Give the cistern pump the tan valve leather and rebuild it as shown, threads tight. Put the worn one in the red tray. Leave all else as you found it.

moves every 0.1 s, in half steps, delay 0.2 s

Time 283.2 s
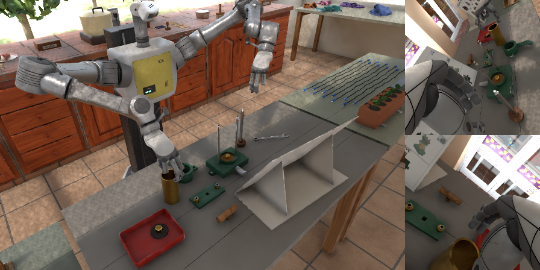C535 R468660425500600500565500424075t511505634i526596635m507597635r489544571e366583455 L553629518500600499533501594027t515471634i526428635m507428635r489456571e556568628

hold
L498500502
L496500502
hold
hold
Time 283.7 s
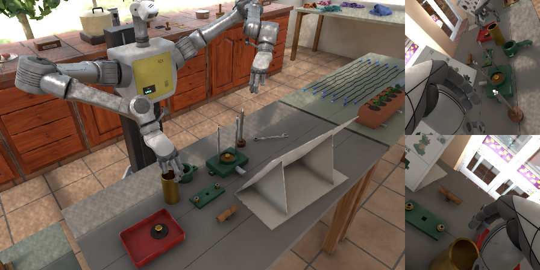C535 R468660425500600500565500424075t511505634i526596635m507597635r489544571e366583455 L553629518500600500533500594027t515471634i526428635m507428635r489456571e556568628

hold
R494514502
R492530505498500500500
R492536503
R496530502
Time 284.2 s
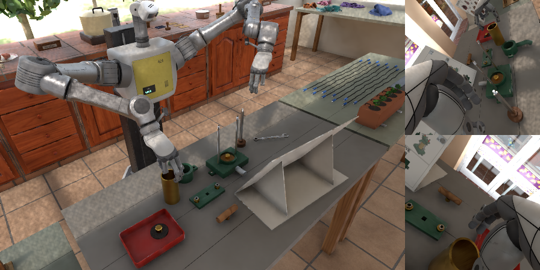C535 R468661425500600500565500424075t511505634i526596635m507597635r489544571e365584455 L552629518500600500533500594027t515471634i526428635m507428635r489456571e556568628

R498518502
hold
hold
hold
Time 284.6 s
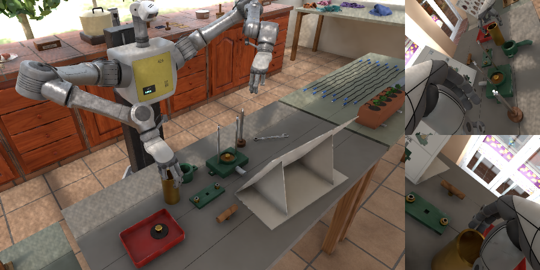C535 R467667425500600500565500424075t511505634i526596635m507597635r489544571e366587454 L552629518500600500533500594027t515471634i526428635m507428635r489456571e556568628

hold
hold
R498498500
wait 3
Rt501504500i500496500m500496500
R498498502t501506500i500494500m500495500
Rm500495500
R498498502500502500500t501505500i500494500m500495500
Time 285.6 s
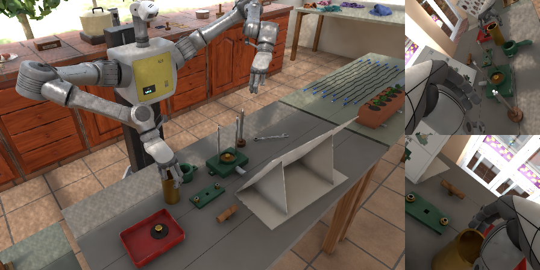C535 R467667425500600500565500424074t511506634i526595635m507596635r489544571e366587454 L552629518500600500533500594027t515471634i526428635m507428635r489456571e556568628

Rt501504500i500495500m500495500
R498498502500498500500t501504500i500495500m500495500
R498498502500498500500t501504500i500495500m500495500
R498498500500502500500t501504500i500495500m500495500
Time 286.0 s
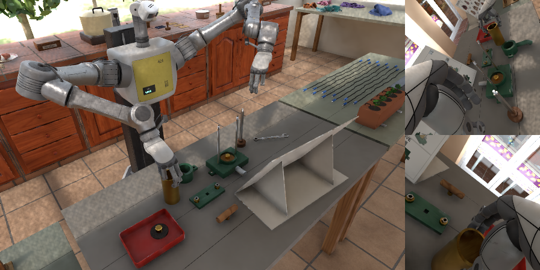C535 R467667425500600500564500423060t512513634i526588635m507589635r489544571e366587454 L552629518500600500533500594027t515471634i526428635m507428635r489456571e556568628

R500498502500502500500t500499500i499500500m500495500
R500498502500498500500t500507500i499497500m500497499
R498498502500500500500t501521497i499491499m500491498r500500498
Rt503535492i499484497m499486495r500500497
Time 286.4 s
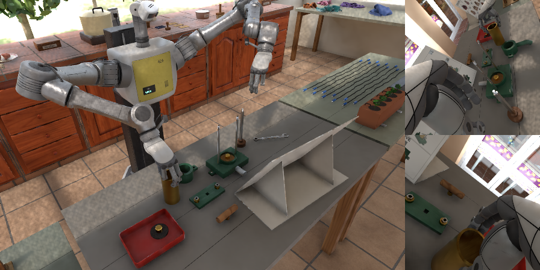C535 R467667425500600500564500423054t513514634i526585635m507585636r489544571e366587454 L552629518500600500533500594027t515471634i526428635m507428635r489456571e556568628

Rt503536491i498482497m499484495r500500497
R500498502500498498500t503537490i498480496m499481495r500500497
Rt503536490m500482495r500500497
R500498502500500500500t503537490r500500497
